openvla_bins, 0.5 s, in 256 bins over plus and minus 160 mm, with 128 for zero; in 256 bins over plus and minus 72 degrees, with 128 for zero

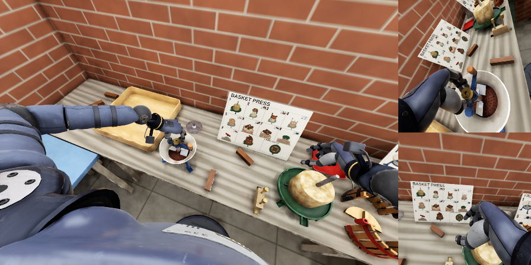R 374 80 517, -39 24 89, 63 -64 45, 27, tips 15 18 125, 15 76 125, 6 44 74, -10 40 66, -21 39 60. L -111 38 722, -1 57 82, -97 19 -15, 22, tips 13 -29 124, 25 -67 125, 5 -65 124, -10 -43 56, -22 -42 51. Base. Head 17 55. Camera 1568, 0 -57 -82

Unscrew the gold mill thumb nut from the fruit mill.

128 128 128 128 128 128 72 128 128 128 128 128 128 128 128 128 128 128 128 128 128 128 129 129 127 128 91 75 18 128 128 128 128 128 128 128 128 128 128 128 128 128 128 128 128 128 128 128 128
